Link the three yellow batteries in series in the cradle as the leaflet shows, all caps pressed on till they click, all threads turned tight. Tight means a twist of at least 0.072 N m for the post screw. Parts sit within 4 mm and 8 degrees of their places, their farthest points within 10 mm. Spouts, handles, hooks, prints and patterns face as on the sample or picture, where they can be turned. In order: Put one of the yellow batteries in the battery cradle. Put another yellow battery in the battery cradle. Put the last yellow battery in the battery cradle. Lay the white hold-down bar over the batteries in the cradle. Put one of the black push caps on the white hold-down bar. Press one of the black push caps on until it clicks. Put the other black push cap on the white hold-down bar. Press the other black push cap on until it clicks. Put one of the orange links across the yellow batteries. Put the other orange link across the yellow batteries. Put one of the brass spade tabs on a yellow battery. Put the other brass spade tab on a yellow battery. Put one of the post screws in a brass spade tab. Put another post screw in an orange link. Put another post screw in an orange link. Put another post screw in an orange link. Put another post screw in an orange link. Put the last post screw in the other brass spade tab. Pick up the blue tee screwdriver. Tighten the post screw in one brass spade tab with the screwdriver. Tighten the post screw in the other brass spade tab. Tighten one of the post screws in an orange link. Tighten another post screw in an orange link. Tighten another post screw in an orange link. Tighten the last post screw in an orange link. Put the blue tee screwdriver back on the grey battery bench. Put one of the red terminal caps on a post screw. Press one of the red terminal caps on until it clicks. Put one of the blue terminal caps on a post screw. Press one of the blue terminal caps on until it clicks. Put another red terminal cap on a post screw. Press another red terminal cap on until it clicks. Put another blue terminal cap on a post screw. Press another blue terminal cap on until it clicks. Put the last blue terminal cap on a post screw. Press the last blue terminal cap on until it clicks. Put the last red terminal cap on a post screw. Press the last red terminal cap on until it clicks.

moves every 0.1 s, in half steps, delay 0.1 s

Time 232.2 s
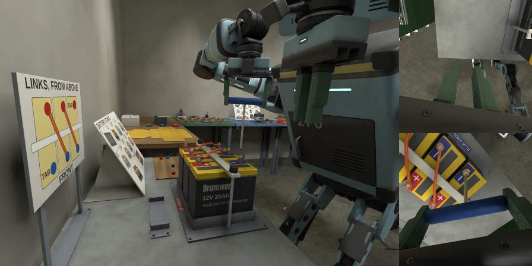C511 R533501387500600499596500473099e506463458 L541504320499600500490500599020e603464276

L500500500
R502504500
R504514502
R504520502
R502518502
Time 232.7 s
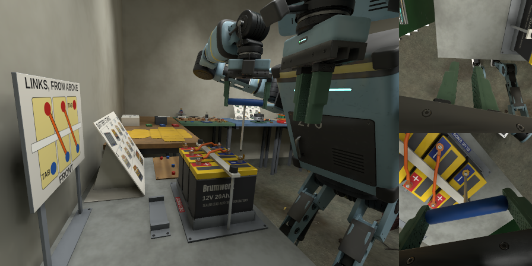C511 R533503387500600499596500473099e505464458 L541504320500600500490500599020e603464276

R500514500
R500514500
R500510500500512500500
R500506500500536500500
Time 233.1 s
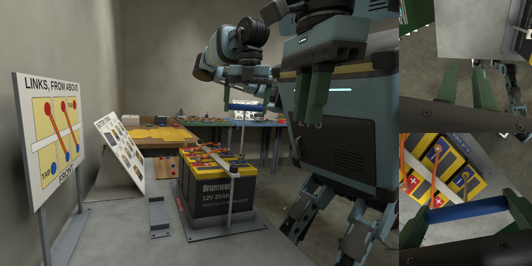C511 R533506387499600499596500472099e505466458 L541504320500600500490500599020e603464276

R500504500500568498500e504486504
R500504500500596498500
R500504500502610498500e506478504
R500504500502616500500
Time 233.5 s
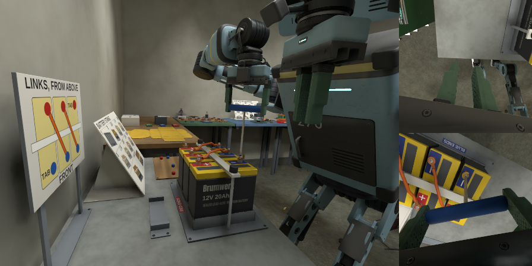C511 R533506387500600499566500425099e506462459 L541504320500600500490500599020e603464276

R502506500502618500500e508472507
R502506500500616500500
R500506500500616500500e510472505
R500506500502618498500
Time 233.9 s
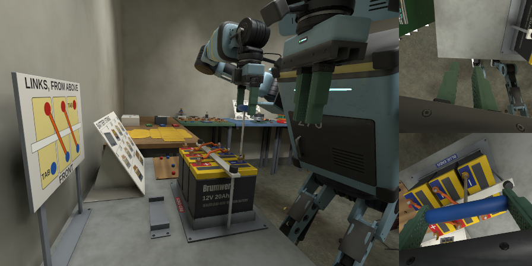C511 R534506387499600499485499401099e508456460 L541504320500600500490500599020e603464276

R500506500502618498500e512470503
R500506502502618500500
R500506502502616500500e514470503
R500506502502616500500
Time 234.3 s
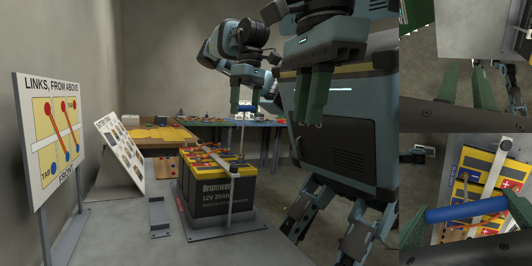C511 R534506387500600500414499449099e511449461 L541504320500600500490500599020e603464276

R500506502502616500500e514472499
R500506502502616498500e518466499
R500506502502618498500
R500506502502616500500e520468497
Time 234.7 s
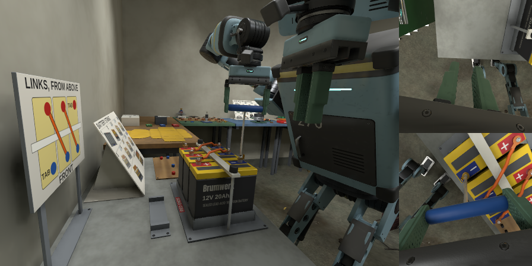C511 R533506387500600499405500533099e514442461 L541504320500600500490500599020e603464276

R500506502502616500500
R500506502502616498500e524464496
R500506502502618498500
R500506502502618500500e529462492
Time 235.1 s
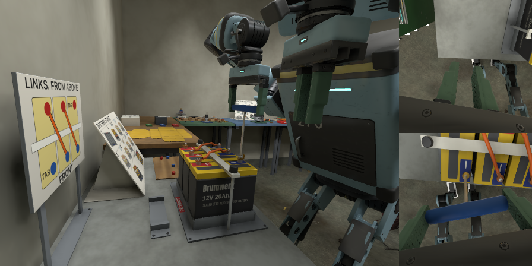C511 R533506387500600499464501593099e519435461 L541504320499600500490500599020e603464276

R502506502502606500500e518476493
R502506502502582500500e494506498
R500502502502552498500e482524501
R498496502502522498500e484522503
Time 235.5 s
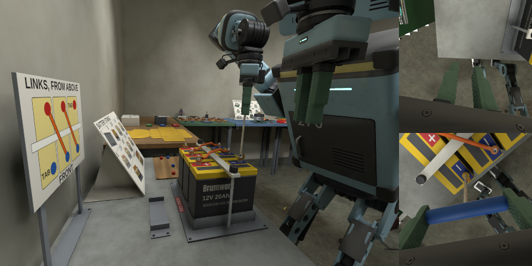C511 R533506387499600499533501594099e520434461 L541504320500600500490500599020e603464276

R500492502502492498500e480528503
R502492500500464500500e468546502
R500498500500434500500e468548500
R498500500500406500500
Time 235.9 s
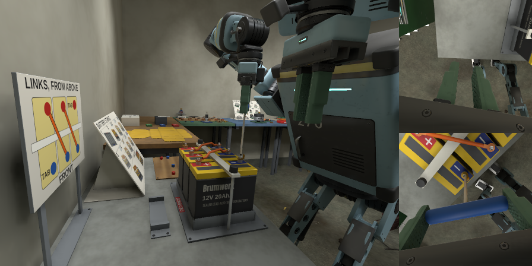C511 R533505387500600500519500598099e514442461 L541504320499600500490500599020e603464276

R500500498500390500500
R502500498500386500500e484530497
R500498500500384500500
R500498500500386500500
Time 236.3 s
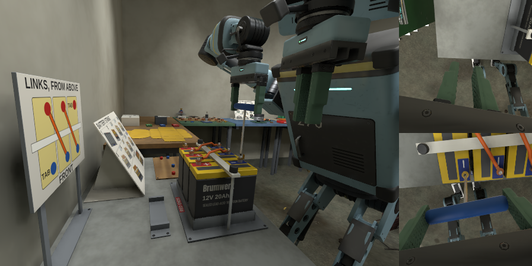C511 R533505387500600500441500581099e510450460 L541504320500600500490500599020e603464276

R500500500500388500500e488528493
R500500500500396500500
R500500500500396500500e496510498
R500500500500392500500
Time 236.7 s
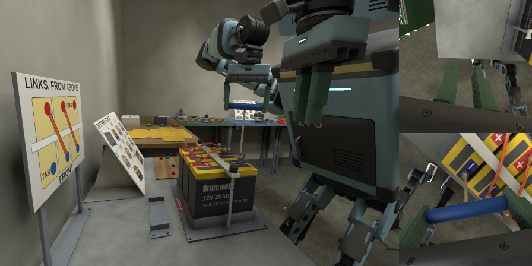C511 R533505387500600500401500511099e508455460 L541504320500600500490500599020e603464276

R502500500500388500500e492520495
R502500500500384500500
R500500500500384500500e492524493
R500500500500384500500
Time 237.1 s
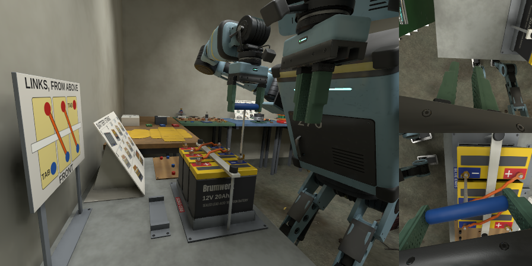C511 R534505387500600500426500432099e506460458 L541504320500600500490500599020e603464276

R500500500500384500500
R500500500500386500500e494522494
R500500500500384500500
R500498500498384500500
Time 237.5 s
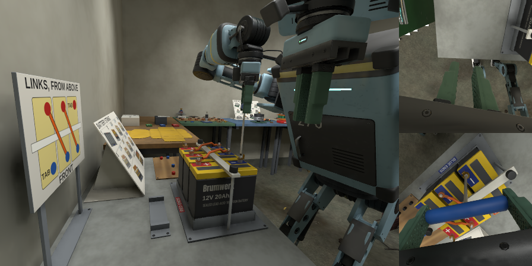C511 R533505387500600500505500400099e505466457 L541504320500600500490500599020e603464276

R500500500498384500500e494526496
R500500500500384500500
R500500500500392500500e498510496
R500500500500412500500e500490504
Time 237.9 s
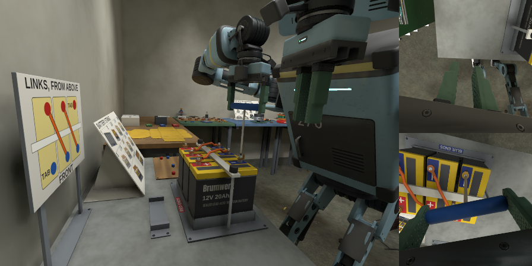C511 R533505387500600500580500439099e504470456 L541504320500600500490500599020e603464276

R500500500500440500500
R500508500500470500500
R500514500500490500500e498502504
R500508500e500498504
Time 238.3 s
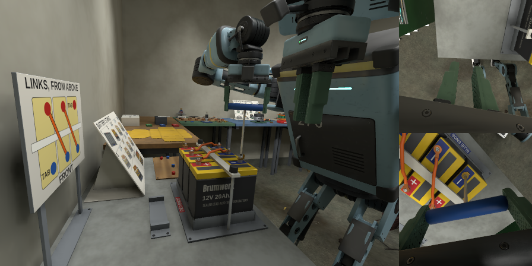C511 R533506387500600500596500473099e504470456 L541504320500600500490500599020e603464276

hold
hold
hold
R500504500500526500500
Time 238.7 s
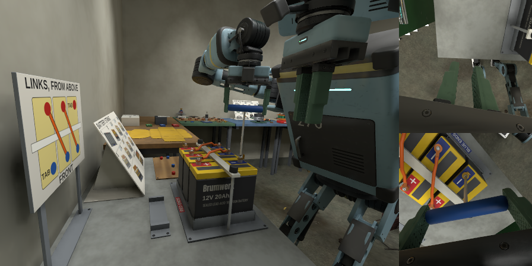C511 R533506387500600500596500474099e504469456 L541504320500600500490500599020e603464276

R500504500500554500500
R500504500500584498500e504484504
R500504500500606498500
R502504500500616500500e506476506
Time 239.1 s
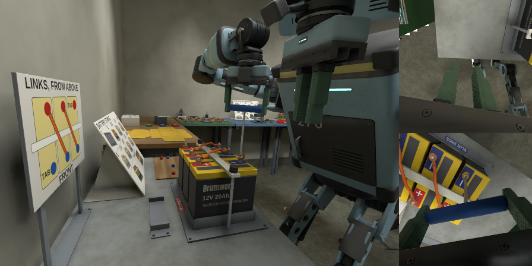C511 R533507387500600500574500432099e505466457 L541504320500600500490500599020e603464276

R502502500500616500500
R500502500500616500500e505476508
R500502500500616498500
R500502500500616498500e510470505
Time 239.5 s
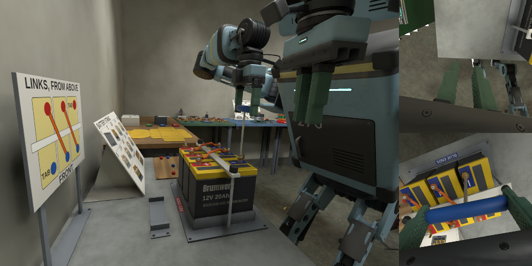C511 R534507387499600500496500400099e506461459 L541504320499600500490500599020e603464276

R500502500502616498500
R500502500502616500500
R500504500502616500500e510472503
R500504502500616500500
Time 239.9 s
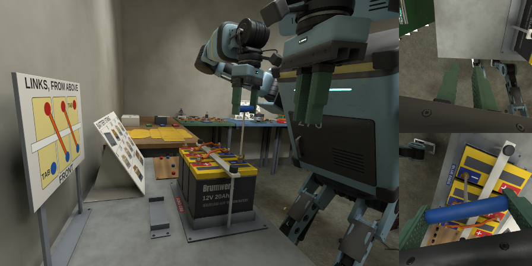C511 R534507387500600500420500440099e508455460 L541504320500600500490500599020e603464276

R500504502500614500500e512472505
R500504502502616498500
R500504500502616498500e514470501
R500504502502616498500
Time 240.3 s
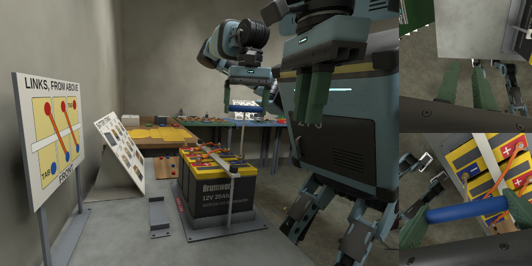C511 R533507387500600499403500523099e511449461 L541504320500600500490500599020e603464276

R500504502502616500500e516468499
R500504502502614500500
R500504502502614498500e520466497
R500504502502616498500
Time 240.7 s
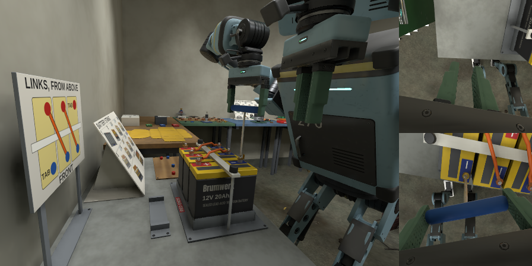C511 R533507387500600499455501589099e515442461 L541504320500600500490500599020e603464276

R502504502502612500500
R502504502502592500500e504494496
R500502502502568500500e492512497
R500498502502538498500
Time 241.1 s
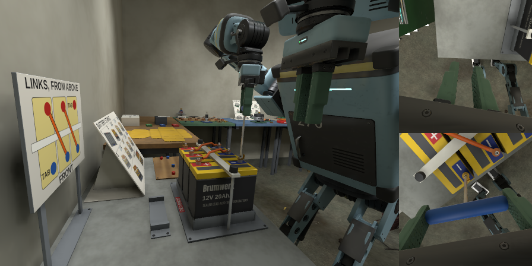C511 R533507387500600499528501596099e516439461 L541504320500600500490500599020e603464276

R500492502502508498500
R502490502502476500500
R502494500500448500500
R500498498500418500500e486524499
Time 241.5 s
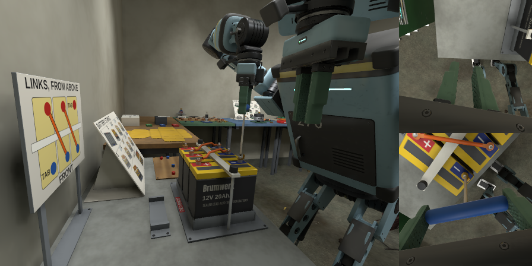C511 R534505387500600500526500597099e515441462 L541504320500600500490500599020e603464276

R498500498500394500500
R498500500500386500500e482532497
R500500500500386500500
R500500500500386500500e486528495
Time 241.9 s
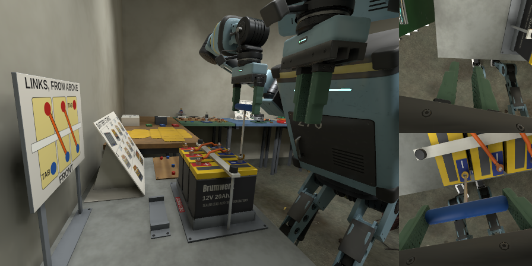C511 R533505387500600500450500587099e511448461 L541504320499600500490500599020e603464276

R500500500500384500500
R500498500500384500500e488526497
R502500500500384500500
R502500500500384500500
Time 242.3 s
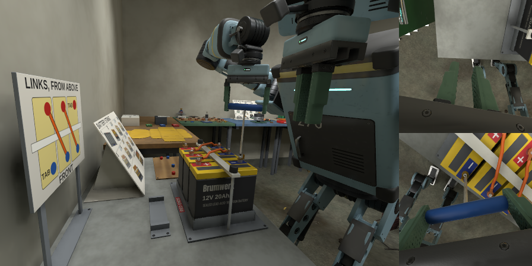C511 R533505387500600500402500517099e508454460 L541504320500600500490500599020e603464276

R500500500500384500500e490526495
R500500500500386500500
R500500500500386500500
R500500500500386500500e492526493
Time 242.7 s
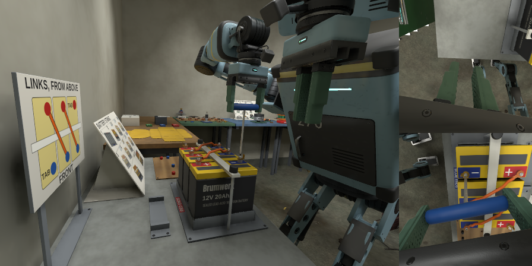C511 R534505387500600500423500436099e506461458 L541504320500600500490500599020e603464276

R500500500500384500500
R500500500500384500500e494522494
R500500500500384500500
R500498500498386500500e494524498
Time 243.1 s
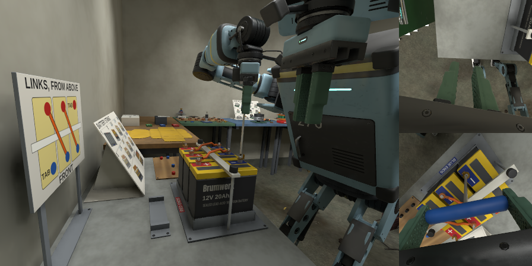C511 R533505387500600500501500400099e505466457 L541504320500600500490500599020e603464276

R500500500498384500500
R500500500500384500500e496520494
R500500500500388500500
R500500500500408500500e500494504
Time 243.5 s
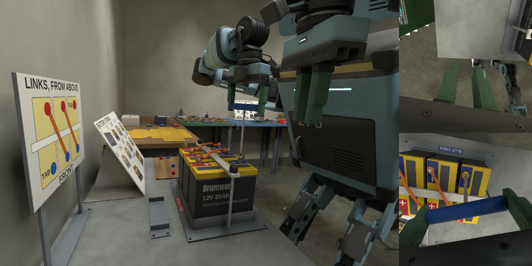C511 R533505388500600500577500436099e504471456 L541504320500600500490500599020e603464276

R500502500500432500500
R500504500500464500500e500496504
R500510500500488500500
R500508500
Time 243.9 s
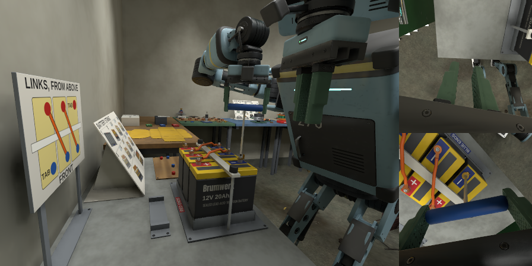C511 R533506387500600500596500473099e504470456 L541504320500600500490500599020e603464276

R502504500500500500500
hold
hold
R500502500500526498500
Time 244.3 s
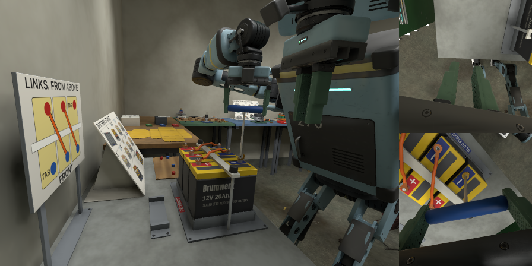C511 R533507387499600500596500473099e504470456 L541504320500600500490500599020e603464276

R500504500500554498500
R500504500500582500500e504482506
R502504500500604500500
R500504500500614500500
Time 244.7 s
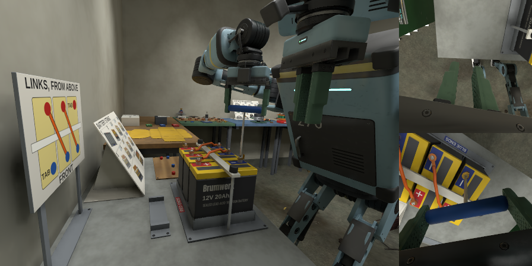C511 R533507387499600500574500432099e505467457 L541504320500600500490500599020e603464276

R500504500500616498500e506476506
R500504500500618498500
R500504500500618498500e508474505
R500504500502616498500
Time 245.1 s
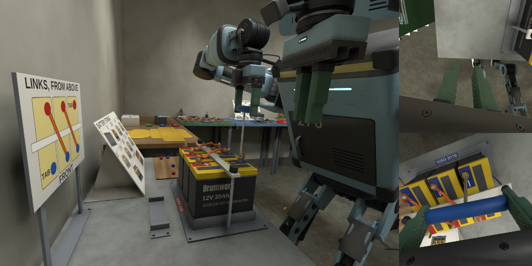C511 R534507387499600500495499400099e506461459 L541504320500600500490500599020e603464276

R500504500502616498500e508476503
R500504500502618500500
R500504502500616500500e510474505
R500504502500616500500
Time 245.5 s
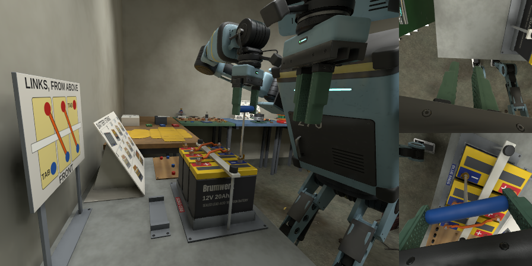C511 R534507387500600500420500440099e508456460 L541504320500600500490500599020e603464276

R500504502502618498500e512470503
R500504500502616498500
R500504502502616498500e514470501
R500504502502616498500
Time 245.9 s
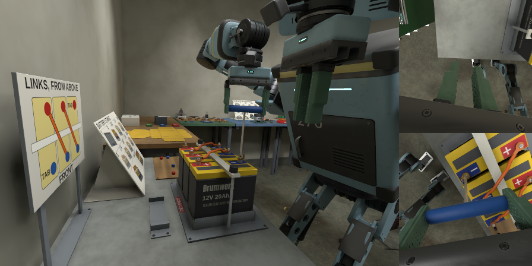C511 R533507387500600499403500523099e510449461 L541504320500600500490500599020e603464276

R500504502502616498500
R500504502502616500500e516468499
R500504502502618500500
R500504502502616500500e522464499
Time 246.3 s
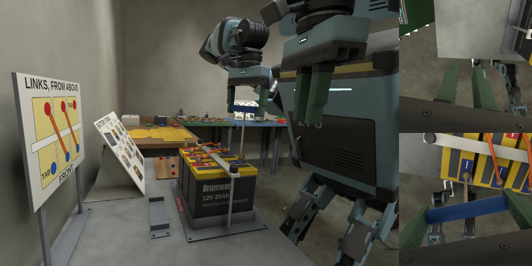C511 R533507387500600499455501589099e514443461 L541504320500600500490500599020e603464276

R500504502502612498500
R500504502502594500500e502496498
R500504502502568500500e486520499
R500498502502536498500
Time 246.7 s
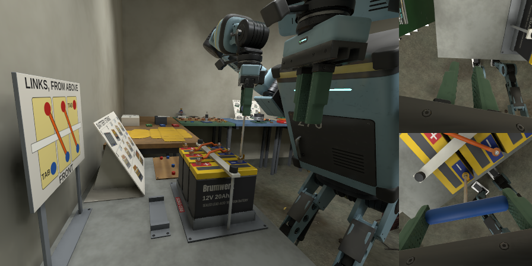C511 R533507387500600499529501596099e515441461 L541504320499600500490500599020e603464276

R500492502502508498500
R500492502502476500500
R500496500500448500500
R500498498498418500500
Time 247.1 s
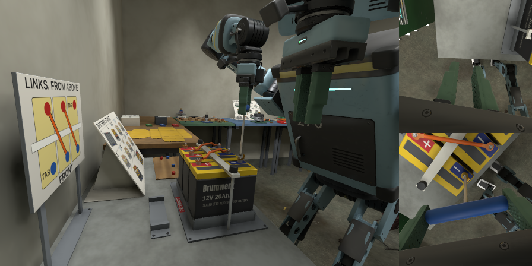C511 R533506387500600500526500597099e514443461 L541504320500600500490500599020e603464276

R500500500500396500500
R500500500500388500500
R500498500500386500500e486530495
R500498500500384500500
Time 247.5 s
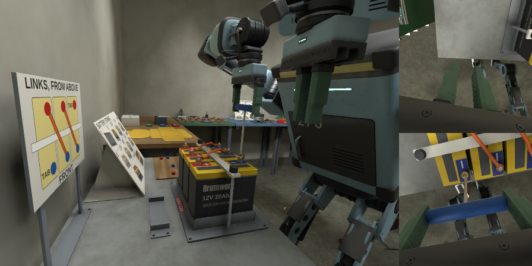C511 R533506387500600500450500587099e510451460 L541504320500600500490500599020e603464276

R500500498500386500500e488526495
R500500498500390500500
R502500500500396500500e494514498
R502500500500394500500e496510500
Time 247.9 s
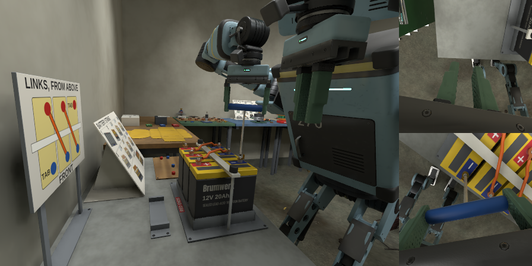C511 R533506387500600500402500520099e508456459 L541504320500600500490500599020e603464276

R500498500500390500500
R500500500500386500500e490526497
R500502500500384500500
R500500500500386500500e492524495
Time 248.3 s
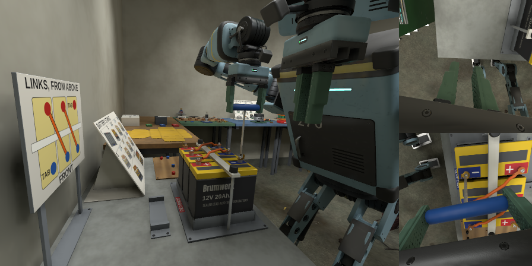C511 R534506387500600500419500441099e506461458 L541504320500600500490500599020e603464276

R500500500500384500500
R500498500500384500500e494520498
R500500500500384500500
R500500500498384500500
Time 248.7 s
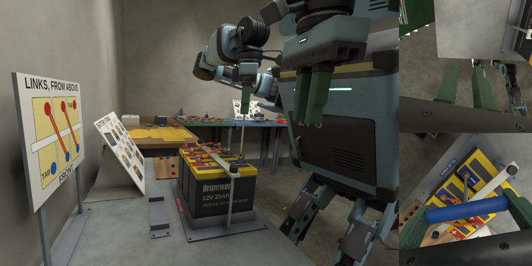C511 R533506387500600500494500400099e505466457 L541504320500600500490500599020e603464276

R500500500498384500500e494524496
R500500502500384500500
R500500500500386500500
R500502500500402500500e500498500
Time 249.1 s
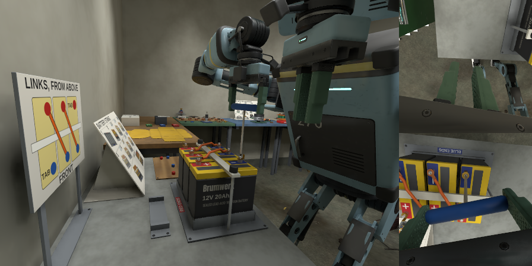C511 R533506388500600500573500432099e504472456 L541504320500600500490500599020e603464276

R500500500500424502500e504480504
R500502500500454500500
R500510500500482500500
R500510500
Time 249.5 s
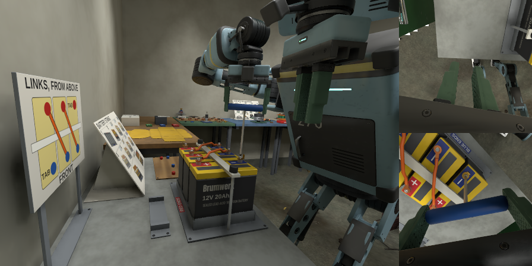C511 R533506387500600500596500473099e504471456 L541504320499600500490500599020e603464276

hold
hold
R500504500500526498500
R500504500500554498500
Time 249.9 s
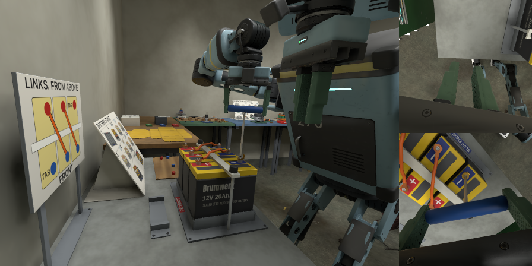C511 R533507387499600500596500471099e504470456 L541504320500600500490500599020e603464276

R500504500500582500500e502484506
R502504500500606500500
R500504500500616498500e506476506
R500504500500616498500
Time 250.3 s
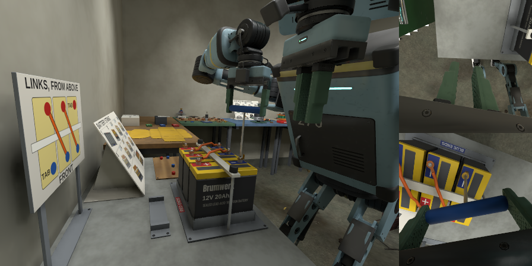C511 R534507387499600500557500418099e505466458 L541504320500600500490500599020e603464276

R500504500500618498500e506478506
R500504500502616500500
R500504500502616500500e508472505
R500504500500616500500
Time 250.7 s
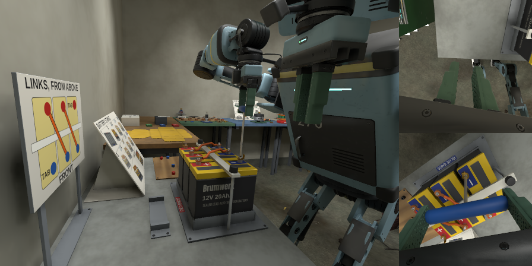C511 R534507387499600500474500403099e506461459 L541504320500600500490500599020e603464276

R500504502500618498500e507476509
R500504500500616498500
R500504500502616498500e510472503
R500504500502616500500
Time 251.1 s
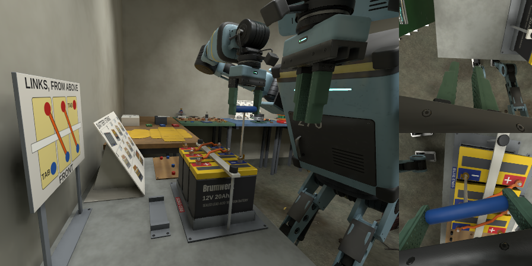C511 R533507387500600499409500458099e508455460 L541504320500600500490500599020e603464276

R500504502502616500500e512472501
R500504502502616498500
R500504502502618498500e514470503
R500506502502616500500
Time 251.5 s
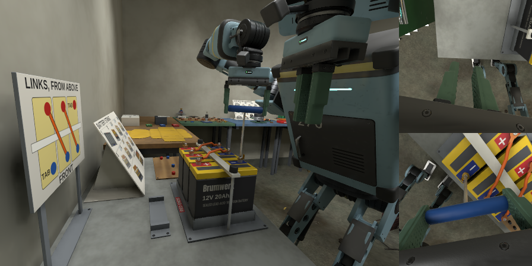C511 R533507387500600500410500543099e511449461 L541504320500600500490500599020e603464276

R500506502502616500500e518466501
R500506502502616500500
R500506502502616498500e518468499
R500506502502612498500
